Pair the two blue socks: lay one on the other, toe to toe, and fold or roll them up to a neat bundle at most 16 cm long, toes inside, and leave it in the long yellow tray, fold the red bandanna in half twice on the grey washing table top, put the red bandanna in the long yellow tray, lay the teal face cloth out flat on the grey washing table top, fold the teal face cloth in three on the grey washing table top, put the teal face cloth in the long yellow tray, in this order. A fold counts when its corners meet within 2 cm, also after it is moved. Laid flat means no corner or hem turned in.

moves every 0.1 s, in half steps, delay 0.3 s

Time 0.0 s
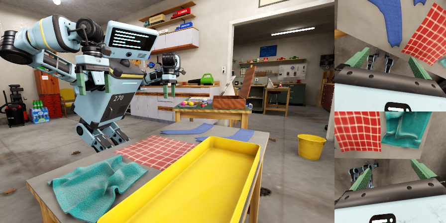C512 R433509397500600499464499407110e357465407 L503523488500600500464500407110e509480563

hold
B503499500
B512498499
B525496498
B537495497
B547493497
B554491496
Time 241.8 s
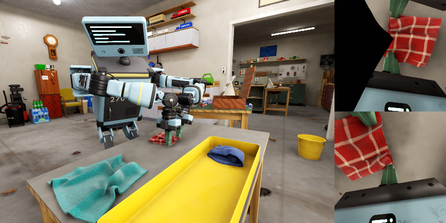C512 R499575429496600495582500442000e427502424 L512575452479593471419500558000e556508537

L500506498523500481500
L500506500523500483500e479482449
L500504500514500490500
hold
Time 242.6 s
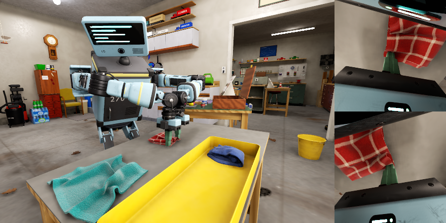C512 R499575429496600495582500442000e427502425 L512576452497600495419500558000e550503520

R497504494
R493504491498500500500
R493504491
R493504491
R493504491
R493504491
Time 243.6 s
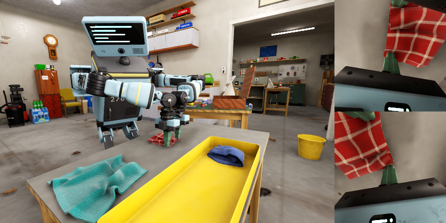C512 R497575426497600494582499442000e425502423 L512576452497600495419500558000e550503520

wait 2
L500502500493498507500
L502500500482494514500
L503500505464490523500
L505496509451486532500
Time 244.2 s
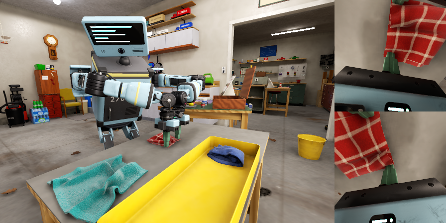C512 R497575426497600494582499442000e424502422 L512576452497600495419500558000e550503520

L506494513447484533500
L508494513449482529500
L506494513463486521500
L503496510476492513500
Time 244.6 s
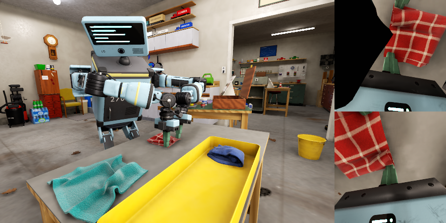C512 R497575426497600494582499442000e424502422 L512575453482594471415500552000e555507536

L502498502487496506500
L502502500495498503500
L500500500498500502500
hold
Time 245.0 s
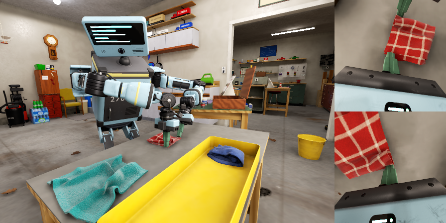C512 R497575425496600494582499442000e424502422 L513574456473578444410500544000e557512555

hold
hold
L500504500
L502506500
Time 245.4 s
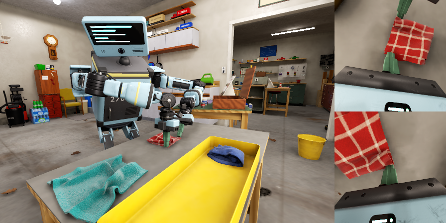C512 R497575425496600494582499442000e424502422 L514574456472576442410500543000e557512556

hold
L500504500
hold
hold
hold
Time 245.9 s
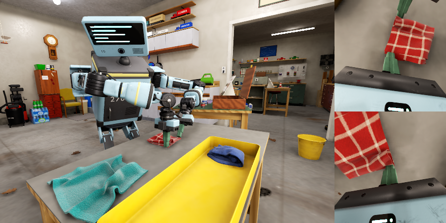C512 R497575425497600494582499442000e424502422 L514575456472576442410500543000e557512556

hold
L499504496
L499504494
L497504492
L497504492
L497504492
L497504492e502494488
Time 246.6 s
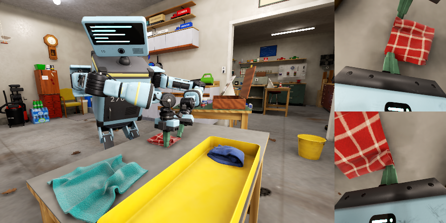C512 R497575426497600494582499442000e424502422 L513575455472576442410500543000e557512556

L497504492e500496486
L497504492
hold
L498504498
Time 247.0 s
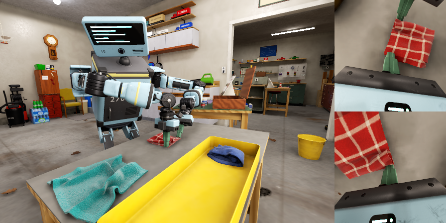C512 R497575426496600494582499442000e424502422 L513575453472576442410500543000e557512554

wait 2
L498506498515500494500
L498506498530500486500
L498506498535500483500
L500506498535500483500
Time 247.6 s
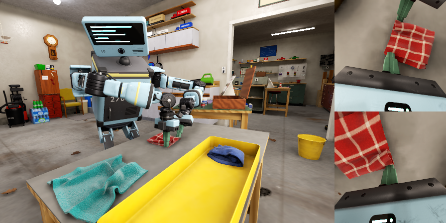C512 R497575426496600494582499442000e424502422 L512575453472576442410500543000e557512553

L500506500535500483500
L500506500535500483500
L500506500534500485500
L500506498534500485500
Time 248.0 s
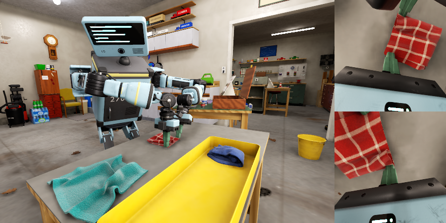C512 R497575426496600494582499442000e424502422 L512575452481590461410500543000e556509541

L500506500532500484500e475480432
L500506500529500484500
L500504500518500490500
L500504500
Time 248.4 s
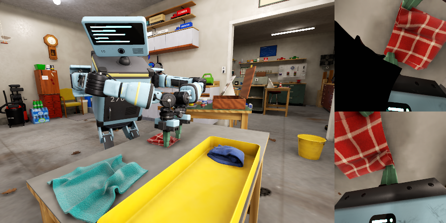C512 R497575426496600494582499442000e424502422 L512576452492598485410499543000e553506526

hold
hold
R497504495
R495504493
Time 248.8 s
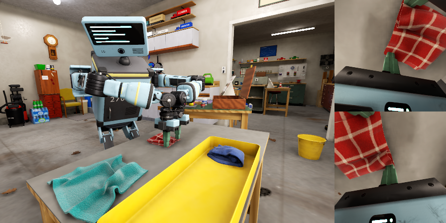C512 R497575426496600494582499442000e424502422 L512576452499600498410500543000e549503518

R495504493
R493504491
R493504491
R493504491
